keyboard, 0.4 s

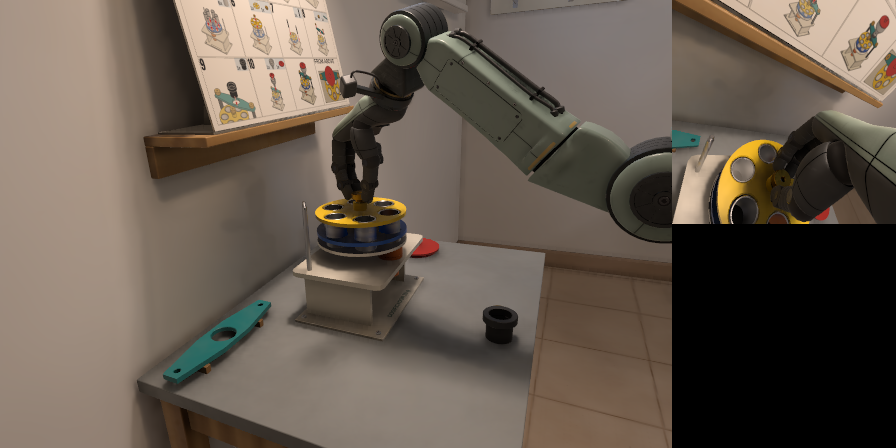R 27 189 721, 0 100 0, -49 0 87, 18, tips 16 36 148, 30 72 149, 8 74 150, -13 49 72. Camera 397, -2 32 95, 100 6 0

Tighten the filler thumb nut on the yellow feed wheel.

> a1 e25 x15 thumb 2 5 -2 index 0 -2 0 middle 1 -2 -1 ring 0 1 -3
